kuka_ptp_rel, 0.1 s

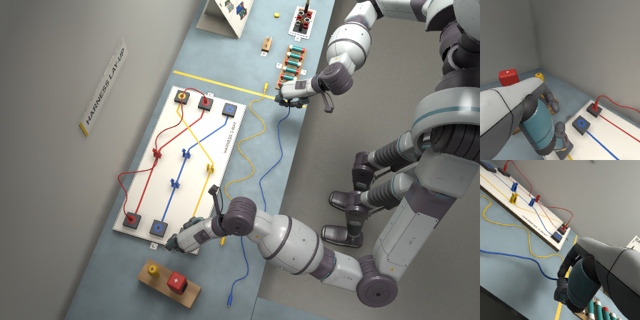R joints 47 41 -74 134 3 -95 72, 461 -55 67, 9 -9 -99, 99 7 8, 0, tips 23 45 133, 28 64 136, 9 54 88. L joints 16 40 6 108 15 -72 80, 677 536 139, 47 -21 -86, -46 -89 -3, 14, tips 24 -34 133, 26 -82 135, 9 -55 93. Torso joints 544. Base. Camera 453 852 1495, 8 -41 -91, -96 -27 4

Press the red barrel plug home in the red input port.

R: PTP_REL {A1 -0.34, A2 2.80, A3 0.87, A4 0.98, A5 0.81, A6 1.36, A7 0.21}
R: GRIP(0.2)
L: PTP_REL {A1 1.62, A2 -1.93, A3 -0.91, A4 -0.89, A5 -4.62, A6 -1.09, A7 2.97}
L: GRIP(14.0)
